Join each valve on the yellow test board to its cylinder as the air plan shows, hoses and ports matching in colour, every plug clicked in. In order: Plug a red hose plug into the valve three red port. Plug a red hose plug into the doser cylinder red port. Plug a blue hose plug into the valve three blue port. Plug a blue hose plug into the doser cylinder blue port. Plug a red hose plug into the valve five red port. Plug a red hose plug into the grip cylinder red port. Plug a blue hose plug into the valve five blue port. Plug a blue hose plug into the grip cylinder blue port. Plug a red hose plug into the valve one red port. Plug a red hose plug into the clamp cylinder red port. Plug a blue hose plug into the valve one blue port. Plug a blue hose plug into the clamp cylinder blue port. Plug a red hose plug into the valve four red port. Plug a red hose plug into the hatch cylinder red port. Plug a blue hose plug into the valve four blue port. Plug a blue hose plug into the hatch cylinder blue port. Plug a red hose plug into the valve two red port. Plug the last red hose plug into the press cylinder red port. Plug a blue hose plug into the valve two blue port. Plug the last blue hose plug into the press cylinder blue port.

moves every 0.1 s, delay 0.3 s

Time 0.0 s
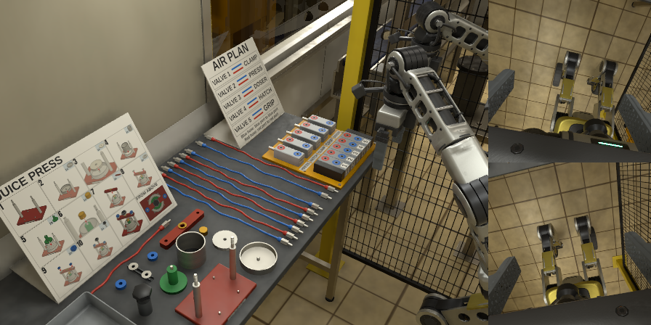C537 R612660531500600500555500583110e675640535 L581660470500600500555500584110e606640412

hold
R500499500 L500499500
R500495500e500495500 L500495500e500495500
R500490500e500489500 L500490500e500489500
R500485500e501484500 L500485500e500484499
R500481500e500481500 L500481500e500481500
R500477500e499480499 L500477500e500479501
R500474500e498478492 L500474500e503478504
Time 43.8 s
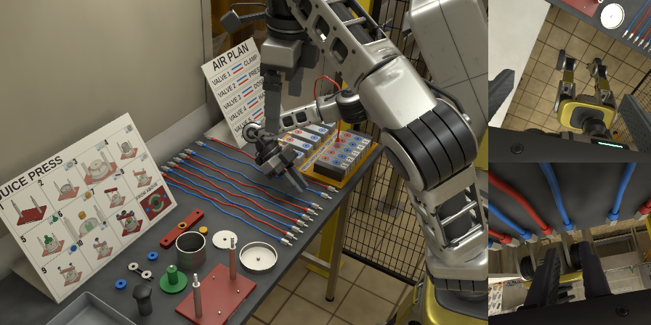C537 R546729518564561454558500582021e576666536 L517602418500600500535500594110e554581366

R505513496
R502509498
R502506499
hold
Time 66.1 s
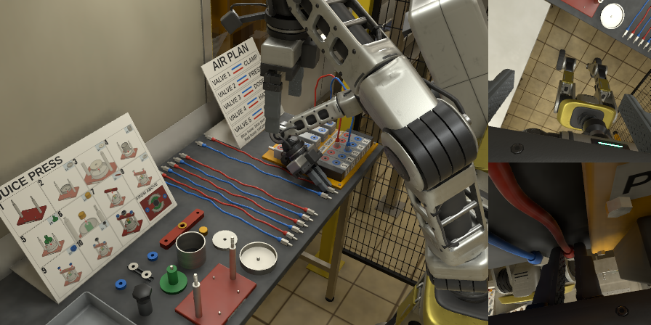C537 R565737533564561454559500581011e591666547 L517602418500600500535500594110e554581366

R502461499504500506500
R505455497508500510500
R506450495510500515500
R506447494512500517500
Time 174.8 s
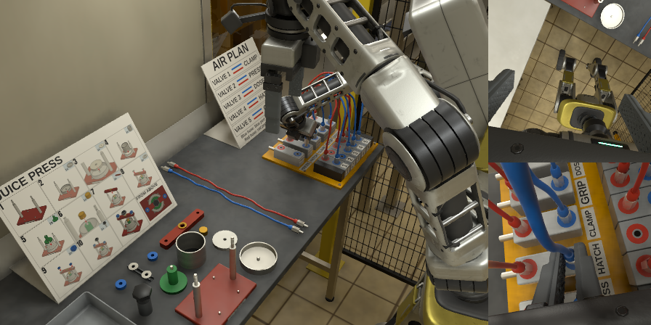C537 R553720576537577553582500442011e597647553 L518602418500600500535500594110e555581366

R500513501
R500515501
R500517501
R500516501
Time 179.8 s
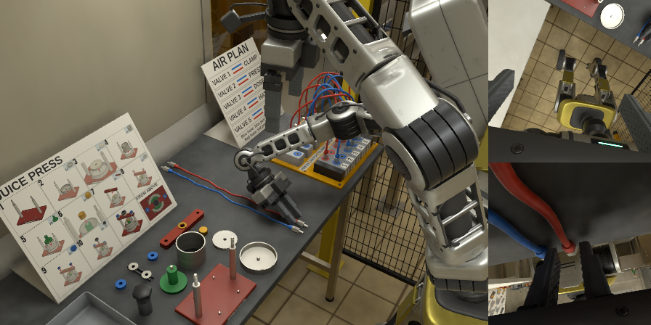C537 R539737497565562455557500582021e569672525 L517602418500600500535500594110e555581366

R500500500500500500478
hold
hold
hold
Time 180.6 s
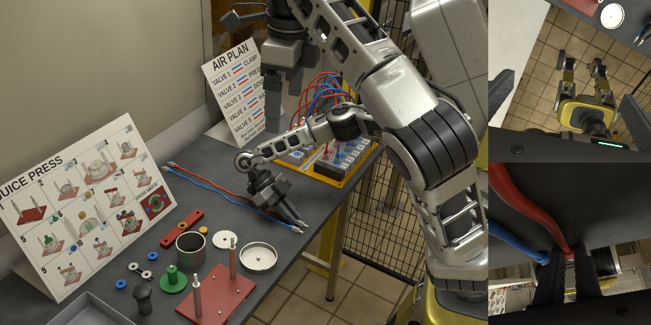C537 R539738497565562455557500582011e569673524 L517602418500600500535500594110e555581366

R505467503505500506500
R509467504508501510500e522467536
R511466504509501514500
R515464505511500517500
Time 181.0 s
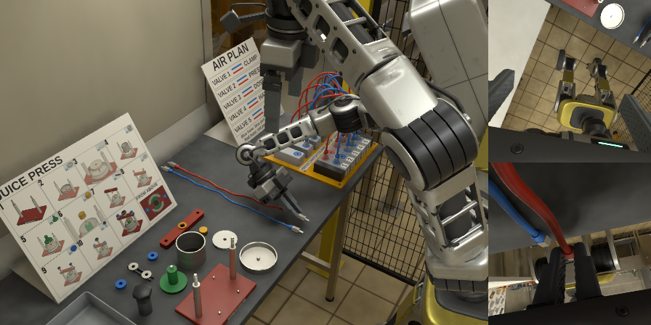C537 R540730497563564456557500582011e571670529 L517602418500600500535500594110e555581366

R517462506513500519500
R521462510515500522500
R525464516517500524500
R531474525517499525500
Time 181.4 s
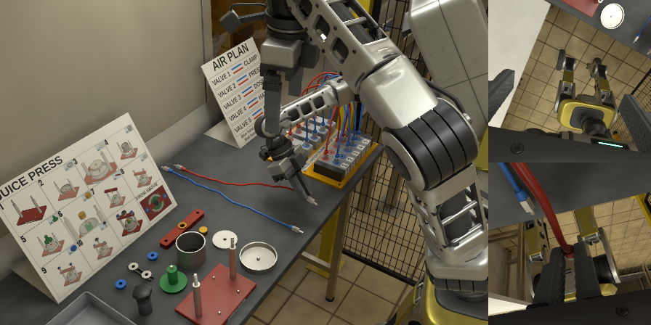C537 R545715500545583468557500582011e582655544 L517602418500600500535500594110e555581366

R535486534517499524500
R536498541516500522500
R536507544514500519500
R534512546510500515500
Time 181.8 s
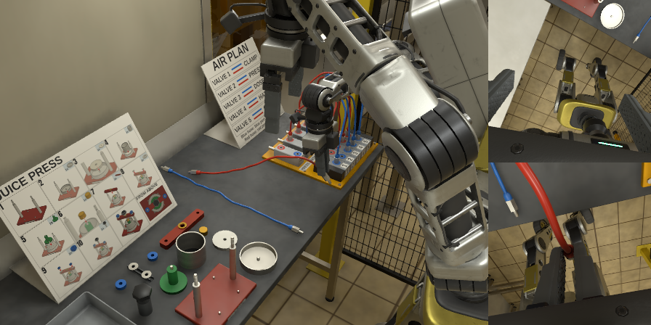C537 R557702508510599492557501582011e604643556 L517602418500600500535500594110e555581366

R531513547506499511500
R526513549506499512500
R521513550509499517500e573509464
R516512550513501519500e562508462
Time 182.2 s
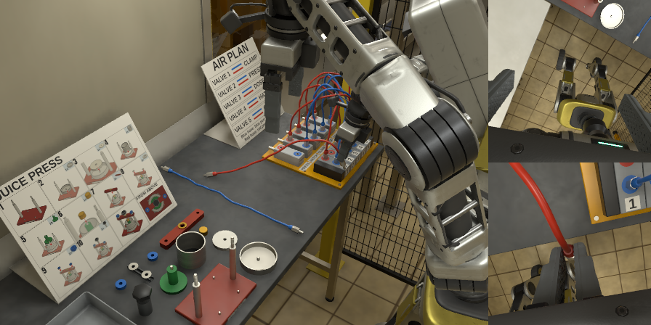C537 R572705528483598510557502582011e640646558 L517602418500600500535500594110e555581366

R511511549517502519500e547507465
R501509544515502515500e523503481
R489508537509501510500
R480508530
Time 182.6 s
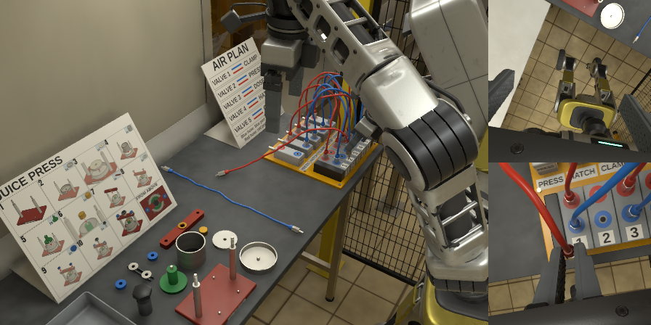C537 R580710550460588524557503582011e671650544 L518602418500600500535500594110e555581367

R476508523
R482511513
R492514505
R499515501
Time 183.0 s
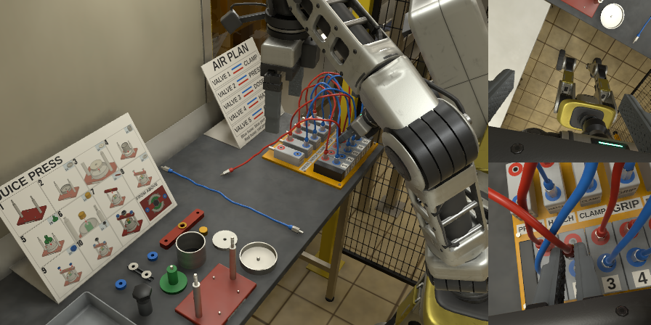C537 R575714565450579535557500582011e673651542 L517602418500600500535500594110e555581367

R500514500
R500509500
R501505500
R501503500500500500500
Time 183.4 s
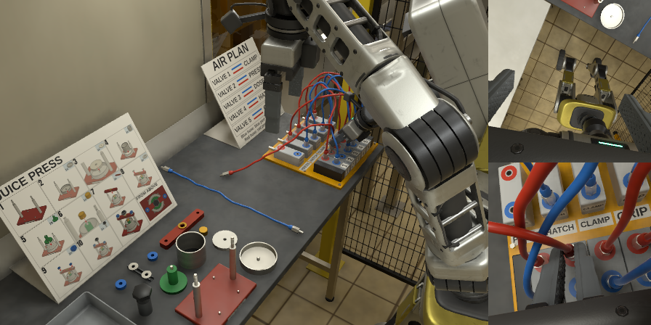C537 R572720567450579535557500582011e667650547 L517602418500600500535500594110e555581367

hold
hold
R501506500
R501511500
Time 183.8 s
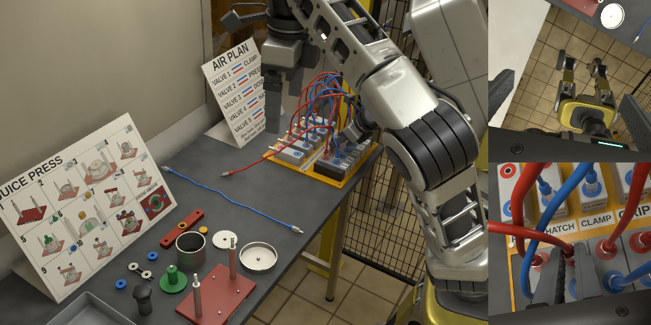C537 R572721567449578535557500582011e666650547 L517602418500600500535500594110e555581367

R502515501
R503518500
R503518500
R502516501
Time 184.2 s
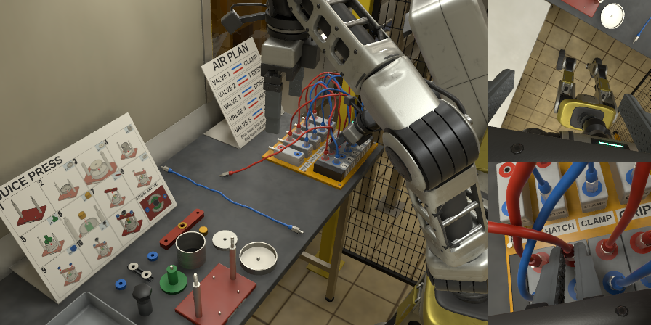C537 R571722567448578536557500582011e666650548 L518602418500600500535500594110e555581367

hold
hold
hold
R502507501
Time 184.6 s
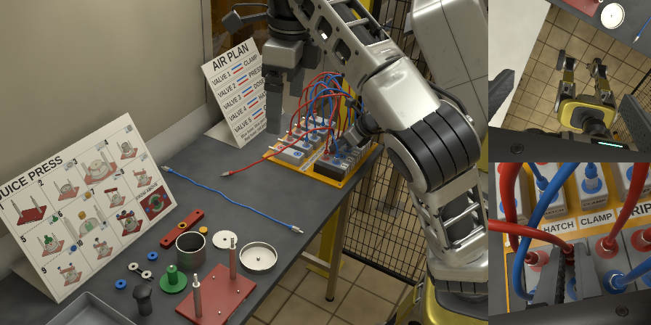C537 R572723567447577536557500582011e666650548 L518602417500600501535500594110e555581366

R502502501498501497515e500503499
R501501501
hold
hold
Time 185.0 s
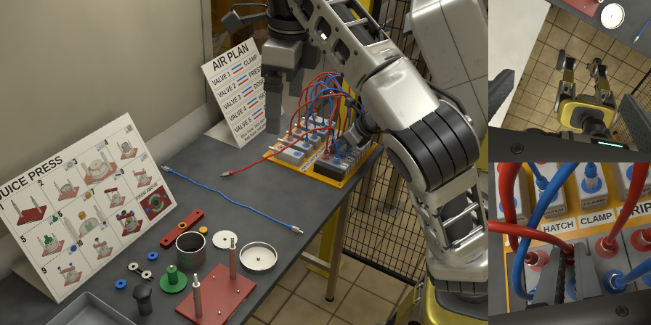C537 R572723567448578536557500582011e666650548 L517602418500600500535500594110e555581366

R502498498
R513490491
R525481483
R530476477499500499500
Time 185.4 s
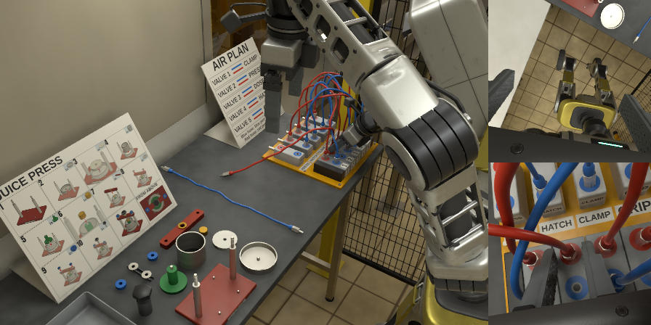C537 R572724567450579535557500582026e666651548 L517602418500600500535500594110e555581366

R526476474497502497500e527496475
R508481466489507490500e496500503
R489486456480512482500
R476489452478517479500
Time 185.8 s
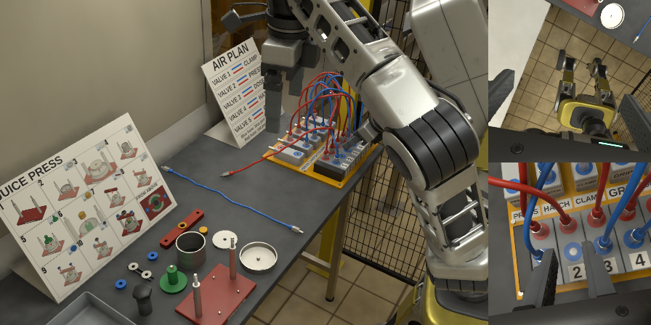C537 R583715559451580535558500582026e677650539 L518602418500600500535500594110e555581366

R469490455481520480500
R461491462482525484500
R452491470482530487500
R446491482485533492500
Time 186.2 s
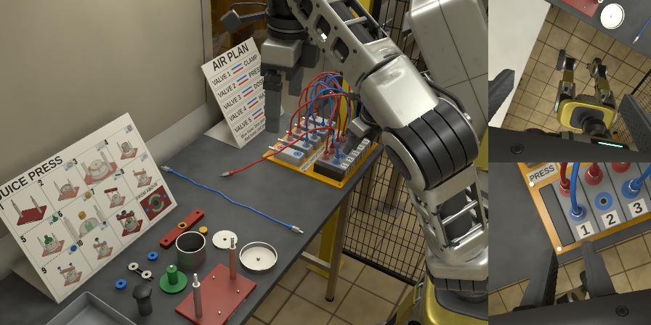C537 R577709541478596518574504567026e663649549 L517602418500600500535500594110e555581366

R443492492488535496500e441492500
R444495499489537499500e453492496
R445496504490537501500e460498494
R449500507491537504500e470503494
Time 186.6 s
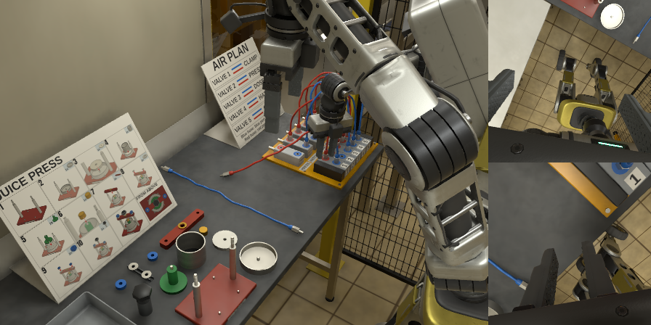C537 R556705530498600499596502526026e627645559 L517602418500600500535500594110e555581366

R453504510492538506500e479503495
R458507514493538507500
R461509516493537508500
R463512517494537509500
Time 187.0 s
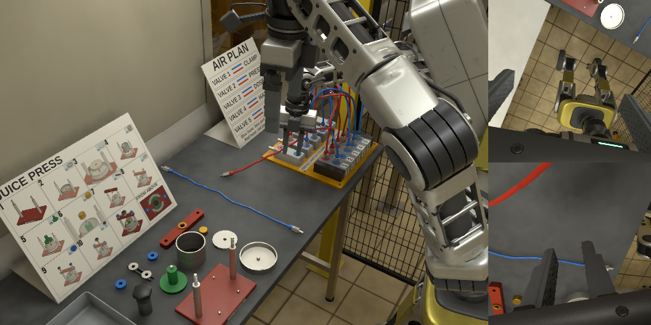C537 R533704531492599486595503470026e608644557 L517602418500600500535500594110e555581366

R465513519494537510500
R466513519494537511500
R466513519495537511500
R466514520495537511500
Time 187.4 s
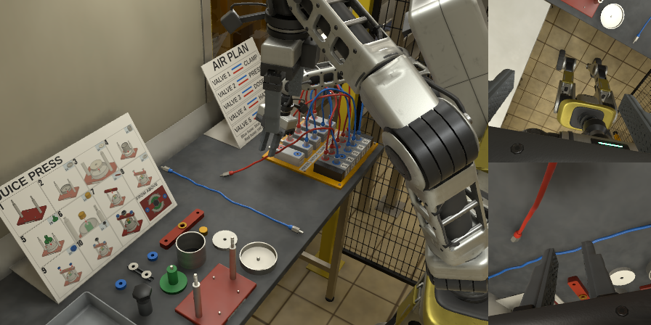C537 R516708538473595485564506423026e602647555 L517602418500600500535500594110e555581366

R468516519495535510500
R476521515496527508500e485508493
R485526510498517505500
R494519506500508503500
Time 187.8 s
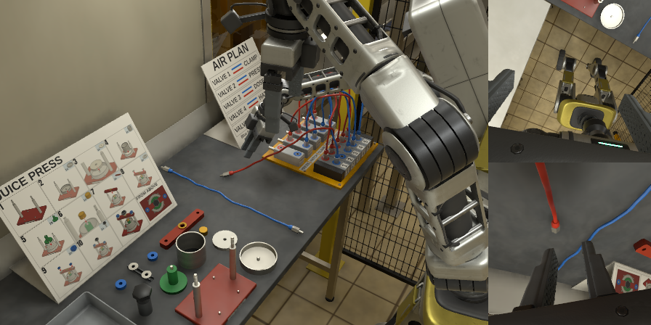C537 R501714545454589497512503401026e598651553 L517602418500600500535500594110e555581366

hold
R501501501
hold
R500501500500500500500
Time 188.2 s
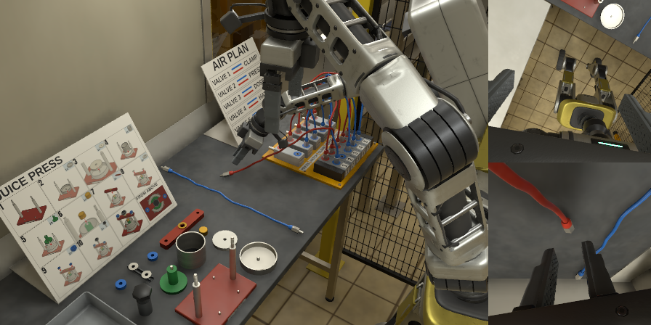C537 R495722549449586505490500401026e592655551 L517602418500600500535500594110e555581366

hold
R499504500
R496513501500499499500
R493520501500498499500
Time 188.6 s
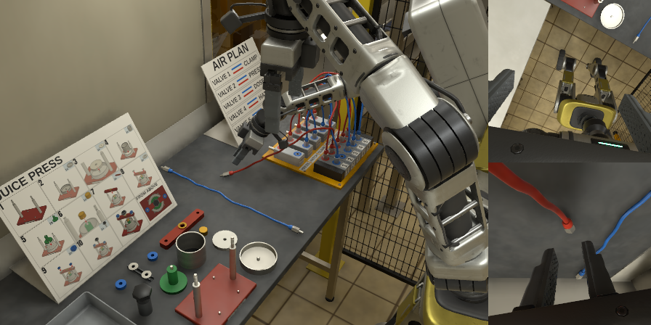C537 R495722549449586505490500401026e593655551 L517602418500600500535500594110e555581366

R492522500500498499500
R494521500
R497517500
R499512500
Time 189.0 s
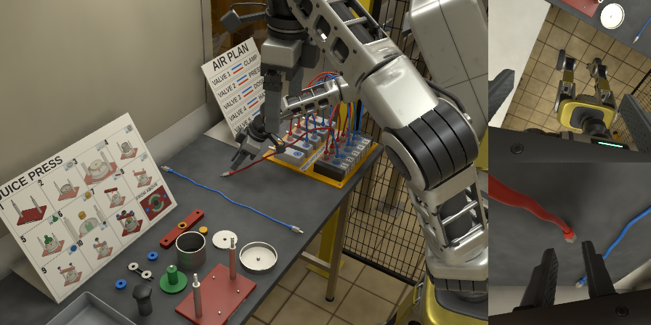C537 R493729549450586504492500400026e590657549 L517602418500600500535500594110e555581366

R500507500
R500504500
hold
hold
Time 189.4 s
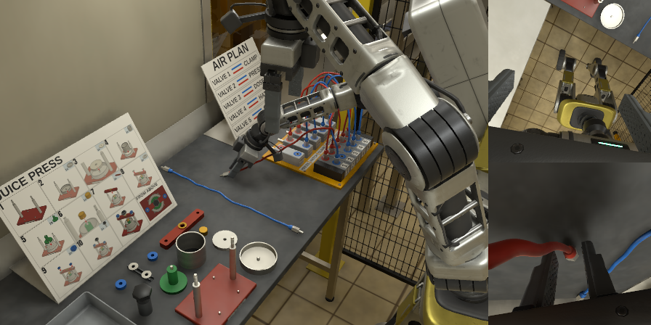C537 R492736549450586504492500400026e587662546 L517602418500600500535500594110e555581366

R500500500500500500473
hold
hold
hold
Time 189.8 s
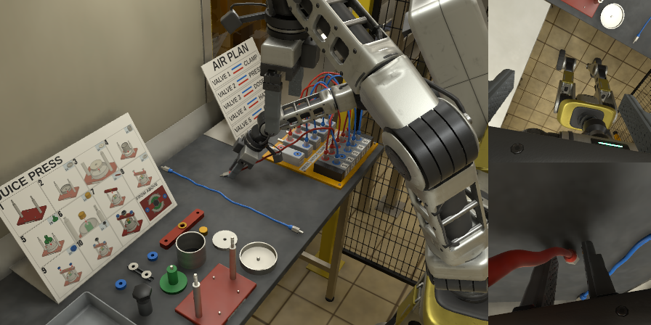C537 R492736549450586504492500400024e587662546 L517602418500600500535500594110e555581366

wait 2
R501487500500499499500
R503474501501498497500
R509469504504493491500
R517473507508487483500
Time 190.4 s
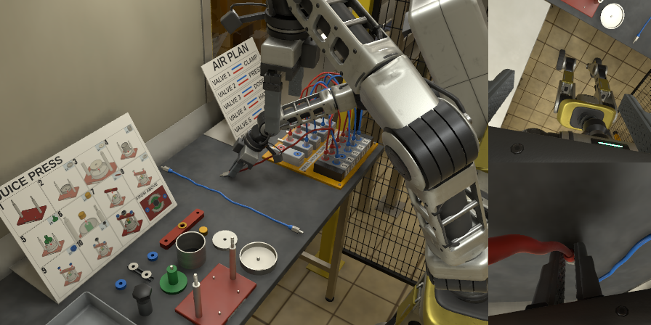C537 R492736549450586504492500400011e587662546 L517602418500600500535500594110e555581366

R521477509510483479500
R522480509510482477500
R522482509510483477500
R522482508510483477500
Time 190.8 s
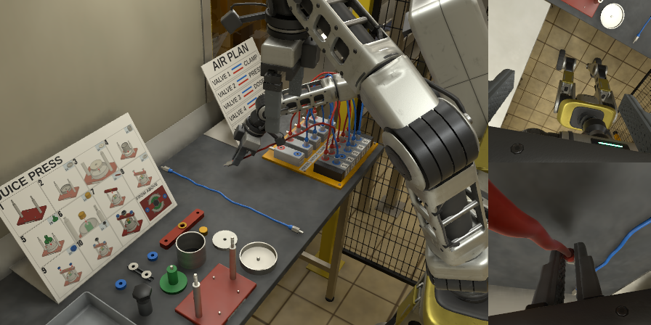C537 R496724551462592505503507400011e587655547 L517602418500600500535500594110e555581366

R521483509511482477500
R521484509511482477500
R522486510510483477500
R523488512510483477500
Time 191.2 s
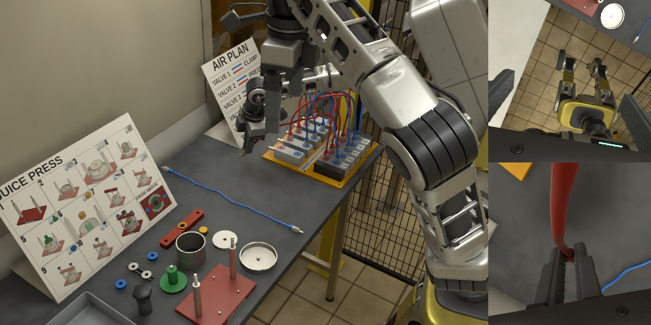C537 R506716554492599513533515407011e581648544 L517602418500600500535500594110e555581366

R525494515511483477500
R527499518511483478500
R528505521509484480500
R528508524507487483500
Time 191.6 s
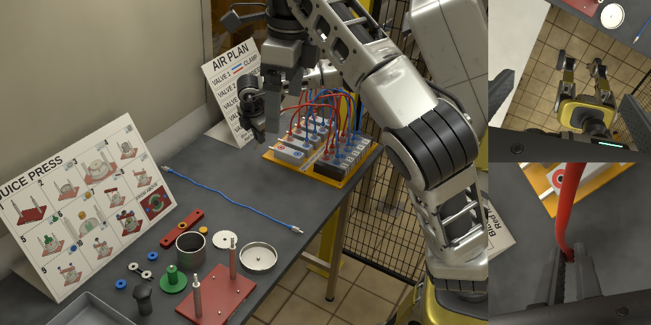C537 R515710559520593530561512422011e575645539 L517602418500600500535500594110e555581366

R523511524505493490500
R516512521502498496500
R509514512
R503515504
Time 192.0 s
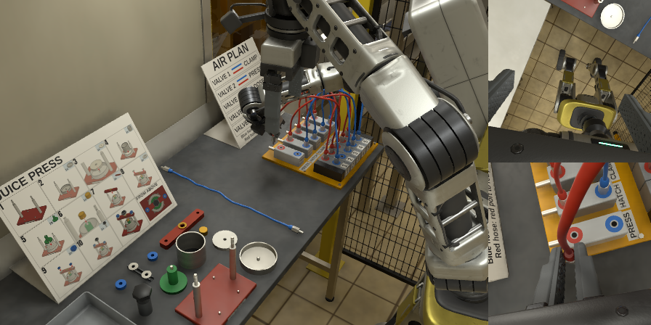C537 R527711568537579549580500440011e576645539 L517602418500600500535500594110e555581366

R500514500
R499511499
R500507500
hold
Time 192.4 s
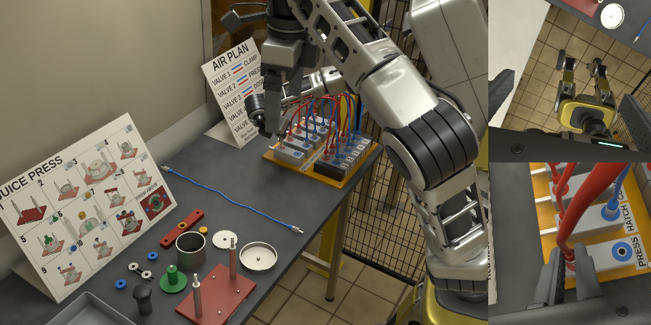C537 R532717574539577551581498441011e578648541 L517602418500600500535500594110e555581366

hold
hold
R500507501
R500512501
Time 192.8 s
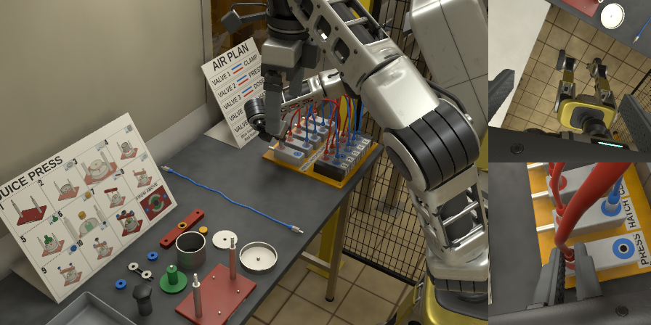C537 R532720573539577551581498441011e577650540 L518602418500600500535500594110e555581366

R500515501
R500518501
R501517501
R501514501498499501500
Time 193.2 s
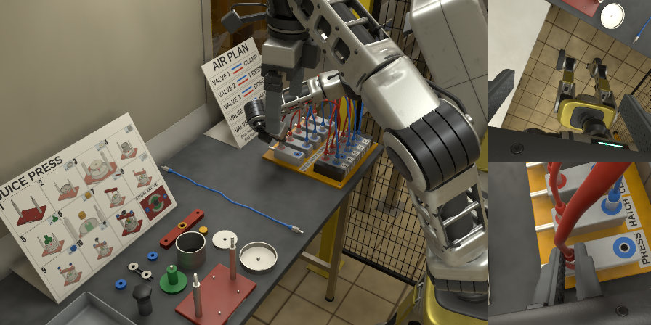C537 R532721573539576551581499441011e576651540 L518602417500600500535500594110e555581366

hold
hold
R500508501
R500502501498499501510
